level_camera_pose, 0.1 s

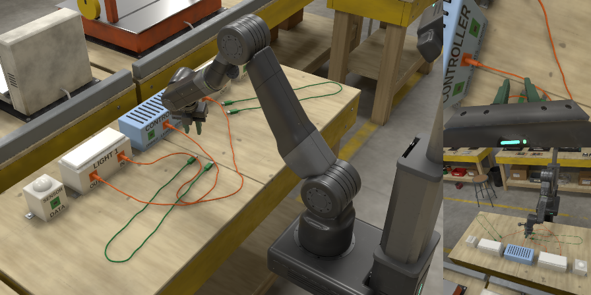R -120 1041 1468, 6 96 26, 98 0 -21, 30. Base. Camera 1987, -1 61 80, 100 2 0
R470760617506596526598500479030 B500500500

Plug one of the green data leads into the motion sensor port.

R468762609510597524593500464030
